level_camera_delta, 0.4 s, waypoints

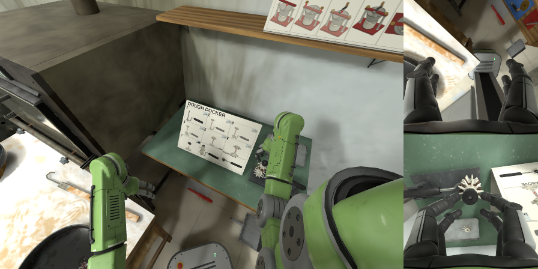R 312 657 392, 0 100 0, -84 0 54, 36, tips 18 -26 146, 18 26 147, -18 26 147, -18 -26 147. L -283 678 225, 0 100 0, 97 0 24, 126, tips 18 74 147, 18 -74 147, -18 -74 147, -18 74 147. Base. Camera 807, 0 77 64, 100 0 0

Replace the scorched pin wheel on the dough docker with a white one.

R508500486500608501500t500499500i500500500m500500500r500500500 L500501500500500500500 B500500500
